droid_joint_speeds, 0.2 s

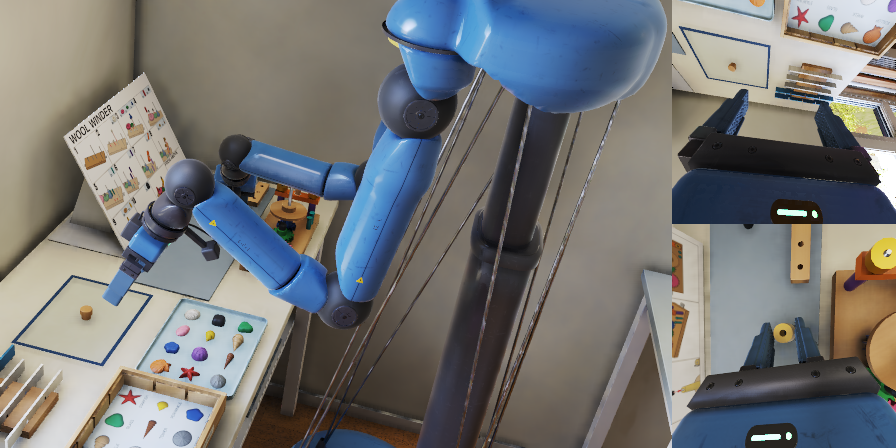R joints 5 5 88 -31 -84 -104, 483 -366 59, 9 -52 -85, -99 -17 0, 31. L joints 13 2 129 6 -106 -10, 482 285 248, 43 0 -90, 0 100 0, 94. Torso joints 706. Base. Camera 31 1371 1071, 10 -86 -50, -97 -20 15

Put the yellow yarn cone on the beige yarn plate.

[0.00, 0.00, 0.00, 0.00, 0.00, 0.00, 1.00, 0.00, 0.00, 0.00, 0.00, 0.00, 0.00, 0.00, 0.000, 0.000, 0.000, 0.00]
